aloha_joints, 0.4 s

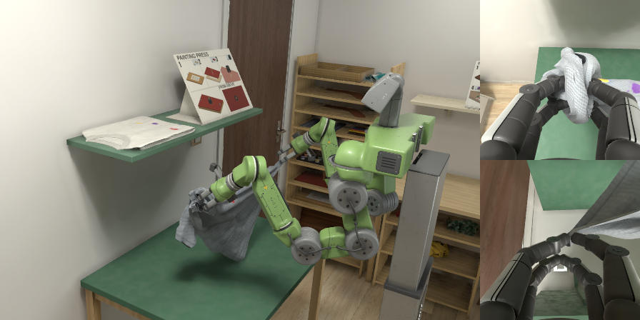R joints 23 -11 70 97 143 142 25, 530 -312 1191, 74 0 -67, 1 100 0, 0, tips 18 7 143, 18 22 144, -18 4 147, -18 -5 147. L joints 23 -21 84 87 65 -130 125, 536 308 1191, 75 -1 -67, -1 -100 0, 3, tips 17 30 146, 18 11 139, -18 10 141, -18 29 145. Torso joints 729. Base. Camera -265 1511 1854, 46 -83 -33, -87 -50 5
[0.399, -0.375, 1.471, 1.521, 1.130, -2.267, 2.185, 0.02, 0.017, 0.030, 0.146, 0.018, 0.011, 0.139, -0.018, 0.010, 0.141, -0.018, 0.029, 0.145, 0.410, -0.195, 1.228, 1.699, 2.493, 2.476, 0.444, 0.00, 0.018, 0.007, 0.143, 0.018, 0.022, 0.144, -0.018, 0.004, 0.147, -0.018, -0.005, 0.147, 0.729, 0.000, 0.000, 0.000]

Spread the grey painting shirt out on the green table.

[0.390, -0.368, 1.480, 1.488, 1.128, -2.286, 2.195, 0.00, 0.018, -0.001, 0.134, 0.018, 0.038, 0.116, -0.018, 0.039, 0.115, -0.018, -0.012, 0.126, 0.398, -0.188, 1.239, 1.660, 2.467, 2.489, 0.431, 0.00, 0.018, 0.028, 0.126, 0.018, -0.016, 0.124, -0.018, -0.038, 0.112, -0.018, 0.038, 0.112, 0.729, 0.000, 0.000, 0.000]
